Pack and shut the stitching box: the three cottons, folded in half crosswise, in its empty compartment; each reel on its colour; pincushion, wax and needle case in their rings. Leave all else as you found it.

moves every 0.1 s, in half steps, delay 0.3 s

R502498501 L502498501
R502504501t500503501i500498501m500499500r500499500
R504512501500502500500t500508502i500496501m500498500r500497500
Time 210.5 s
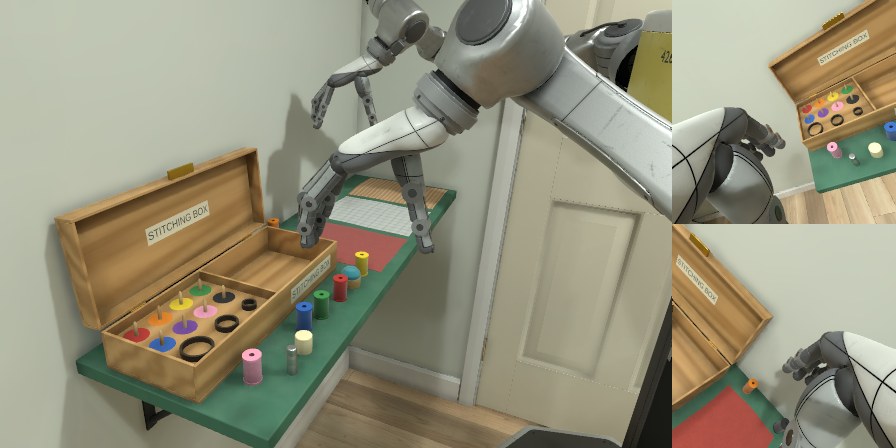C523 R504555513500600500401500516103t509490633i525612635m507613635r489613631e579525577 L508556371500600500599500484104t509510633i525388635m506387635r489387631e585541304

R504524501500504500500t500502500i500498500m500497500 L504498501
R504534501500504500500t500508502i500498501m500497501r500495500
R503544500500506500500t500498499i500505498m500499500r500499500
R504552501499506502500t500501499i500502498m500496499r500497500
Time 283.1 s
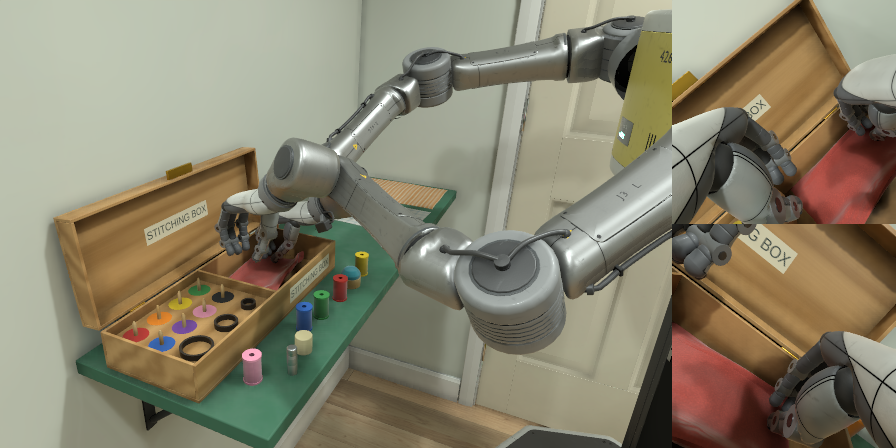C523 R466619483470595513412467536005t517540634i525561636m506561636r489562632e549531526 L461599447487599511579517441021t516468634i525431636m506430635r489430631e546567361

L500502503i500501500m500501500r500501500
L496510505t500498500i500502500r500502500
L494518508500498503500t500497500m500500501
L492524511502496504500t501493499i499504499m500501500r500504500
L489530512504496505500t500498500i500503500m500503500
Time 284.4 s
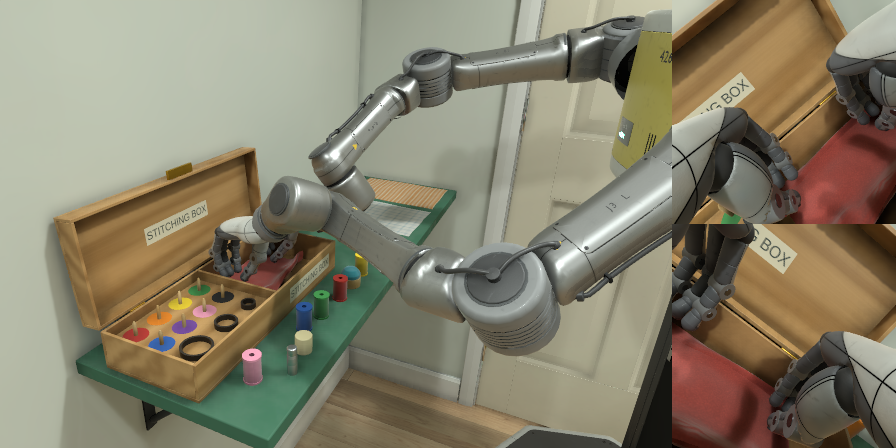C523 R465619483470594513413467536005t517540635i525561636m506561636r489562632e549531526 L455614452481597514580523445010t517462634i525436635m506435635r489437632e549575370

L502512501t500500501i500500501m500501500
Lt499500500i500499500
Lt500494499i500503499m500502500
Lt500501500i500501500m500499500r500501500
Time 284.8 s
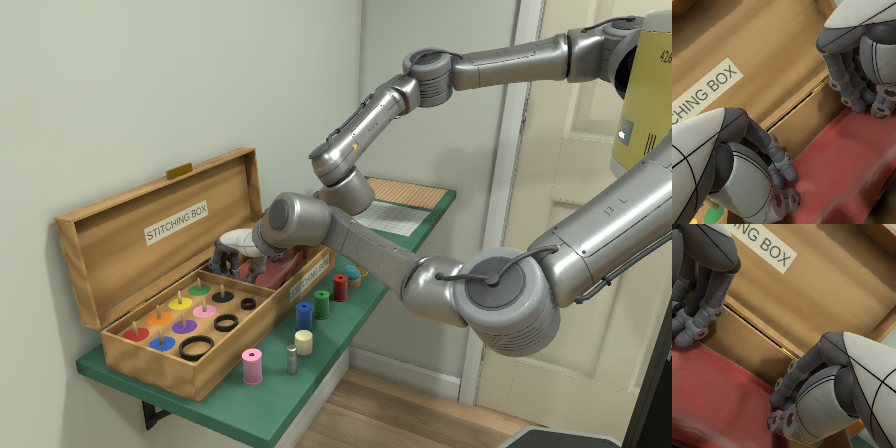C523 R465619483470594513413467536005t517540635i525561636m506561636r489562632e549531526 L454619452480597513580524445005t517459633i524438635m506437635r489437632e550577372

R502502501 Lt500496499i500503500m500501500r500504500
Lt499504502i500499501r499500500
R504502501t500498500 L503498500t500499500i500501500m500501500r500502500
R506500499498498499500 L504498498t499503501i500499500r500498500
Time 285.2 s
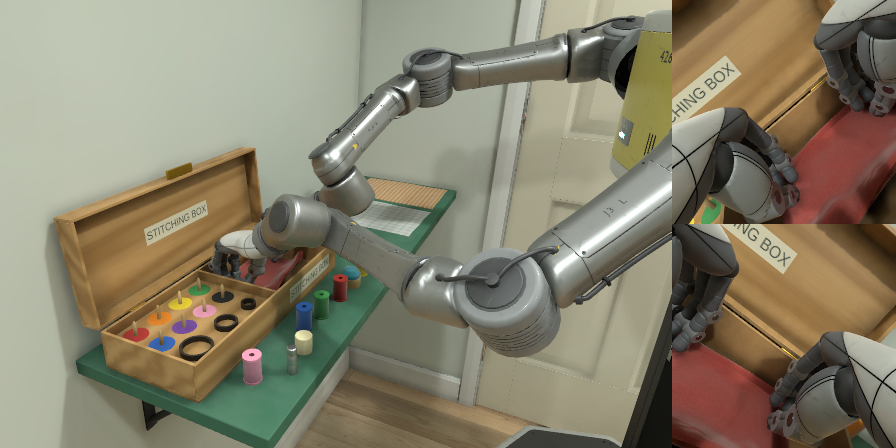C523 R465619483470594512413467536004t517540635i525561636m506561636r489562632e549531526 L454619452480597513580524445004t517458633i524439635m506437635r489439632e550577372

R507500498 L507498498
R510500497500498497500 L508498499498500499500
R514500495499496494500 L510498497t500503500
R514498495t499496501 L510498497500500497500
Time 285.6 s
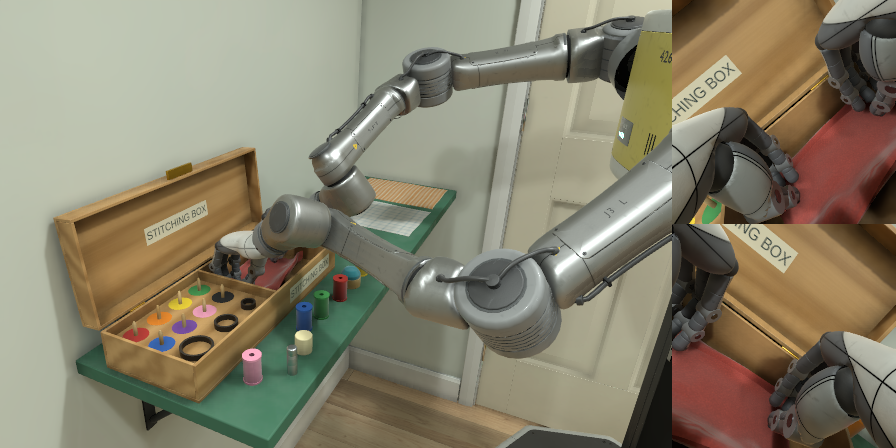C523 R466619483470595512412468535004t517541634i525561636m506561636r489562632e549531527 L455619452480597513580524445004t517459634i524439635m506438635r489438632e551577372

R514498495498496496500 L510498497500500497500
R514500495496496495500t499496501 L510498497t500502501
R514500495498496493500 L510498497498500499500
R515500494t499496501 L510498497497500498500t500502501
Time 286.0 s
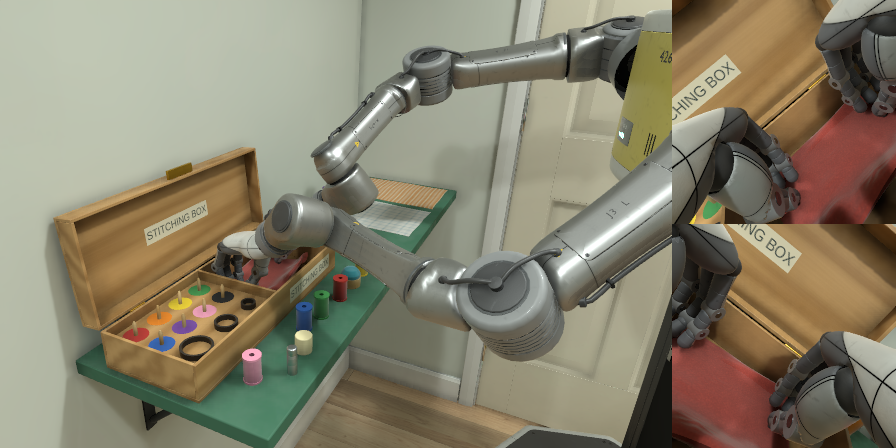C523 R469619482473596510410471533004t517541634i525561636m506561636r489562632e549530528 L456619451482598512581522445006t517461634i524438635m506438635r489437632e551577370

R514500495498496496500 L511500496
R514500495496496495500 L509500494500500497500
R514500495498496493500t499495501 L509500494500500497500e495492494
R512500494499496494500i500501500m500501500 L510500497
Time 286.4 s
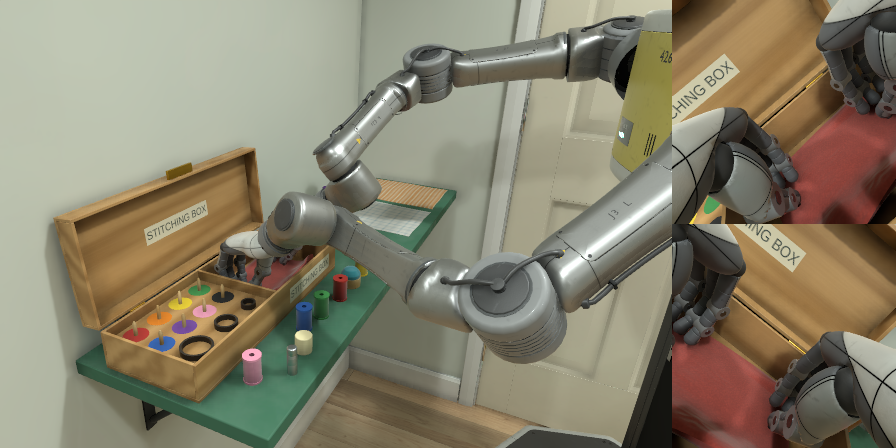C523 R471619481476597508408475531004t517540634i525561636m506561636r489562632e549529529 L458619450483598511581520445006t517461634i524438635m506438635r489437632e551577369

R512500494499496494500 L510500497498500499500
R515500494498498496500t499495501 L511500496
R514500495498498496500 L510500497498500499500
R511500496498498496500 L507498498
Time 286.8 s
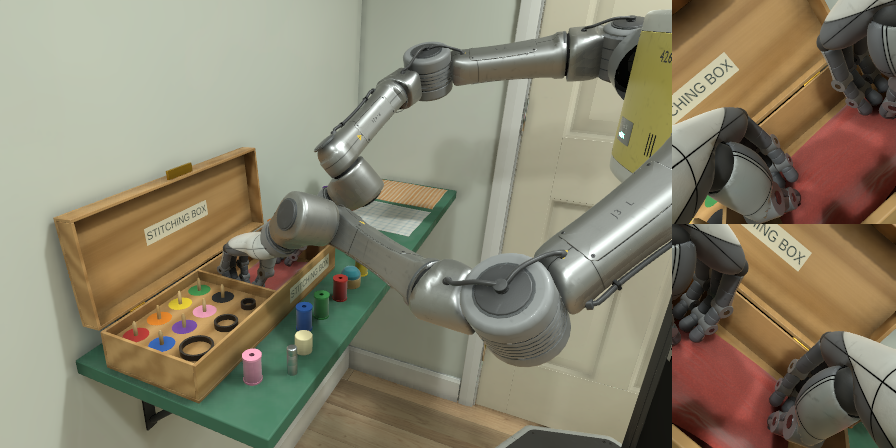C523 R474619479480598507406479529006t517540634i525562636m507562636r489562632e550528531 L460619449484598511581519445006t517461634i524438635m506438635r489437632e551576367

R507500498 L506498499500502497500t499503500
R506500499498498499500 L504500498
hold
Lt500502501
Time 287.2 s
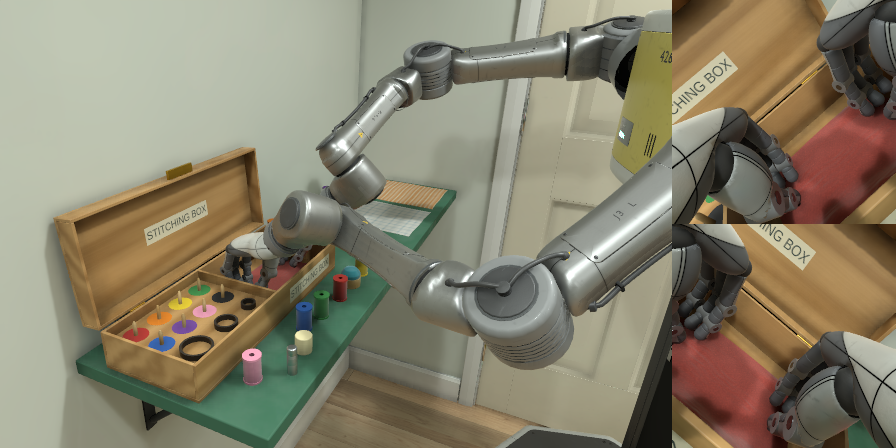C523 R476619478483598505406482528007t517539634i525562636m507562636r489562632e550528531 L461619448486598510581518444006t517461634i524438635m506438635r489437632e551576366

hold
hold
R499500502t499495501i500502500m500502500r500502500 L500498503t499505501i500497500m500497500r500497500
R496500502 L498498503m500498500r500498500
R496498502t499491501i500505500m500505500r500505500 L496498505t499508500i500495500m500495500r500495500
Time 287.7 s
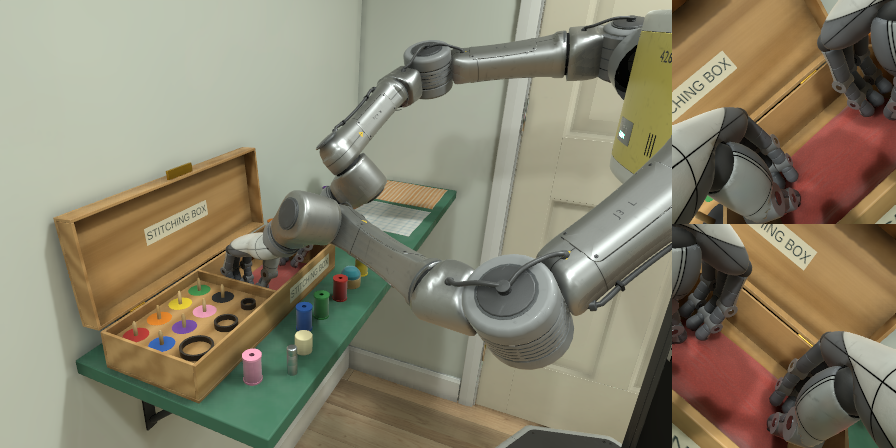C523 R476619478483598504405482527007t517538634i525562636m507562636r489562632e550528532 L461619448486599510581517444006t517461634i524438635m506438635r489437632e551576366

R496500502t499495501i500501500m500501500r500502500 Lt499506500i500499500m500499500r500499500
R493500502501500498500t499492500i500503500m500503500r500504500 L498498506498500499500t499508500i500496500m500496500r500496500
R496500502500500497500t499495500i500501500m500501500r500501500 L496498505497500498500i500498500m500498500r500498500
R493500502498500496500t499493500i500504500m500505500r500504500 L495498506497500498500t498509500i500495500m500495500r500495500
